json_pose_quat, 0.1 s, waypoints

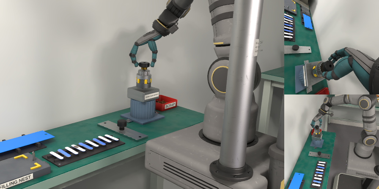R 467 -81 992, -1 -2 -100, 76 65 -2, 39, tips 13 13 105, 21 65 105, 5 65 105. Base. Camera -483 821 1264, 70 -66 -28, -68 -73 3
{"arm": {"position": [0.467, -0.081, 0.992], "rotation": [0.004, -0.420, -0.908, 0.010], "gripper": 0.039, "thumb": [0.013, 0.013, 0.105], "index": [0.021, 0.065, 0.105], "middle": [0.005, 0.065, 0.105]}, "base": [0.000, 0.000, 0.000]}

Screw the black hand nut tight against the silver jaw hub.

{"arm": {"position": [0.466, -0.081, 0.991], "rotation": [0.002, -0.118, -0.993, 0.004], "index": [0.021, 0.064, 0.105], "middle": [0.004, 0.066, 0.106]}}
